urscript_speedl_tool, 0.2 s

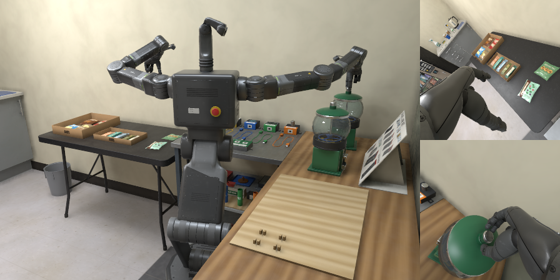R 769 377 1879, 0 100 0, 32 0 95, 34, tips 15 22 124, 24 71 125, 6 71 125, -10 41 65, -22 39 59. L -344 315 2078, 0 100 0, 70 0 -71, 96, tips 15 12 123, 24 -104 125, 6 -106 125, -10 -40 66, -21 -39 60. Base. Camera 718, -1 33 94, 100 2 0

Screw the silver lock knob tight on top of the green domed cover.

speedl(in_tool([-0.001, -0.001, -0.002, 0.00, 0.00, 0.09]), a=5) # right
rq_move(188) # right
set_thumb([0.000, 0.015, 0.000]) # right
set_index([0.000, -0.015, 0.000]) # right
set_middle([0.000, -0.015, 0.000]) # right
set_ring([0.000, 0.000, 0.000]) # right
set_little([0.000, 0.000, 0.000]) # right
speedl(in_tool([0.000, 0.000, 0.000, 0.00, 0.00, 0.00]), a=5) # left
rq_move(0) # left
set_thumb([0.000, 0.000, 0.000]) # left
set_index([0.000, 0.000, 0.000]) # left
set_middle([0.000, 0.000, 0.000]) # left
set_ring([0.000, 0.000, 0.000]) # left
set_little([0.000, 0.000, 0.000]) # left
set_base([0.000, 0.000, 0.00])
